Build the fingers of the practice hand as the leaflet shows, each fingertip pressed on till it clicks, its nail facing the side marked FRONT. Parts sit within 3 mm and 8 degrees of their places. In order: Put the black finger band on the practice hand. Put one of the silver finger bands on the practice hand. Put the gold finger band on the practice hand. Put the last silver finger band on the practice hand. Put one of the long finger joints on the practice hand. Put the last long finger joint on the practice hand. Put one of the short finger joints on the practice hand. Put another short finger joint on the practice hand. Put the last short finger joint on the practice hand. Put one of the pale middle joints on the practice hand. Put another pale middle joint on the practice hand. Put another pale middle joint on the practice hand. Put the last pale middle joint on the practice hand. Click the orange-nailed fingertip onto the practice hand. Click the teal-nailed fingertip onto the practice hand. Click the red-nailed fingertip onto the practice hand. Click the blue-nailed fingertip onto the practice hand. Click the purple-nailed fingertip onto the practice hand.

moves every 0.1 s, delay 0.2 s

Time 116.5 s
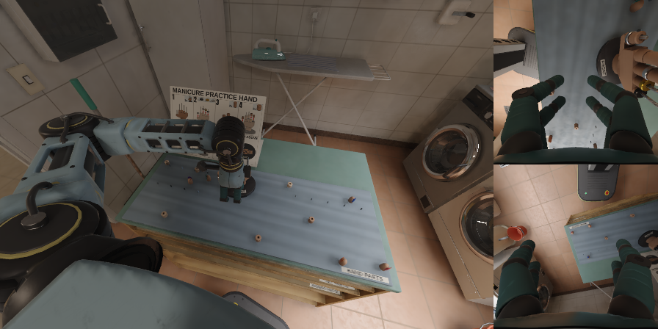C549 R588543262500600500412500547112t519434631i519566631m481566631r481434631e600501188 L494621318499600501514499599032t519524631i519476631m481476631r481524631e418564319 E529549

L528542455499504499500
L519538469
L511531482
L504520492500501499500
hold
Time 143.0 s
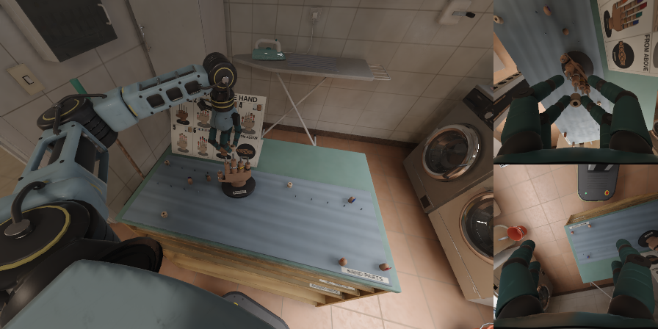C549 R587543262500600500412500547112t519434631i519566631m481566631r481434631e600502188 L484598356500600500552500585032t519524631i519476631m481485634r481515633e418555319 E529549

L500499499
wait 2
L500502499
L500505499
L500508500
L499508500
L499508500
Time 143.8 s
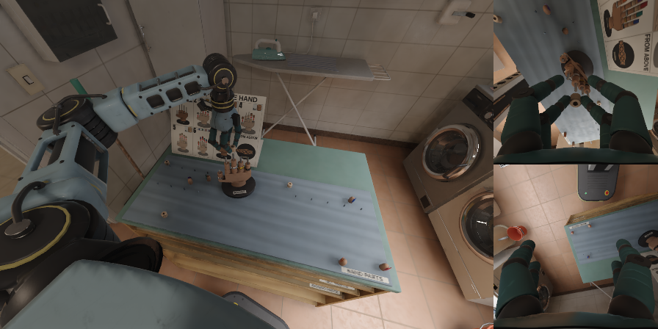C549 R587543262500600500412500547112t519434631i519566631m481566631r481434631e600502188 L484599356500600500552500585032t519524631i519476631m481485634r481515633e418556319 E529549

L499508499
L500510499
L500511499
L500515499
L500518499
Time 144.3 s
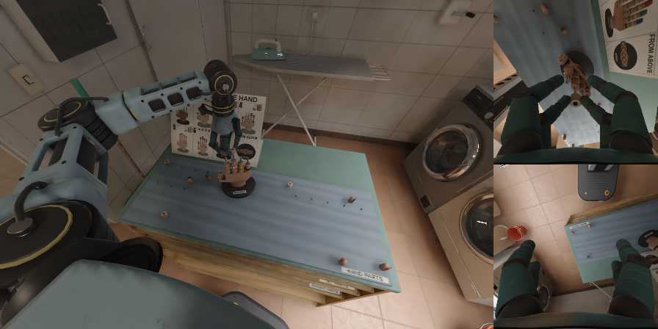C549 R587543262500600500412500547112t519434631i519566631m481566631r481434631e600502188 L484603356500600500552500585032t519524631i519476631m481485634r481514633e417557319 E529549

L499517499
L499513499
L500508498
L500504498
hold
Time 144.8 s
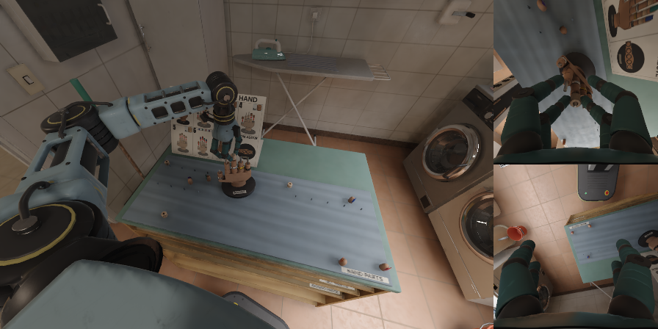C549 R587543262500600500412500547112t519434631i519566631m481566631r481434631e600502188 L484609356500600500552500585032t519524631i519476631m481485634r481514633e417558319 E529549

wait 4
L499500499
hold
hold
Lm500505499r500495499
L499499499m500499500r500499500
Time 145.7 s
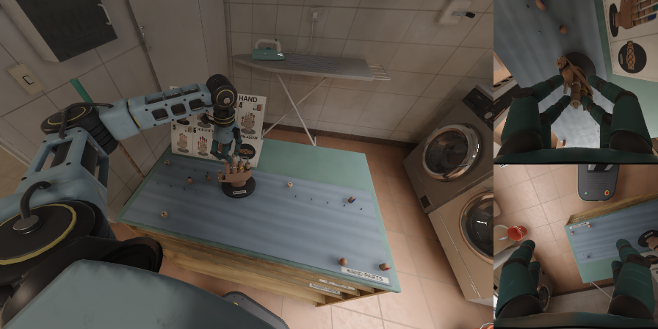C549 R587543262500600500412500547112t519434631i519566631m481566631r481434631e600502188 L484610356500600500552500585032t519524631i519476631m481485633r481514633e417559319 E529549

L499494499t500502500i500498500m500498500r500502500
L499488499t500505500i500495500m500496499r500504499
L500477499t500503500i500497500m500496499r500504499
L498470500t500498500i500501500m500495499r500505499
L492470502500502501500i500503500m500491499r500509499
L482477507500503501500m500494499r500506499
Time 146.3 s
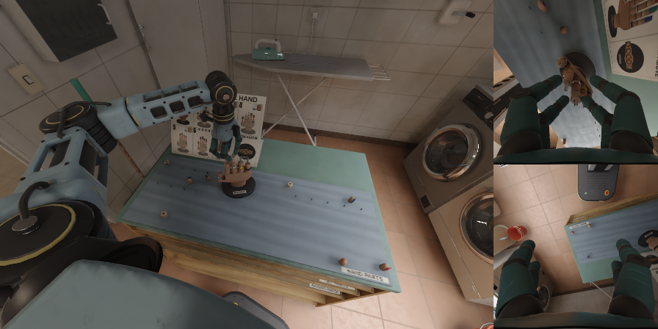C549 R587543262500600500412500547112t519434631i519566631m481566631r481434631e600502188 L484606356500600500552500585039t519528631i519473631m481481633r481519633e417557319 E529549

L467491513501506502500m500497499
L453506518501508502500m500500499r500500499
L443518522502512503500m500501499
L437525525502515503500
L435529526503518504500
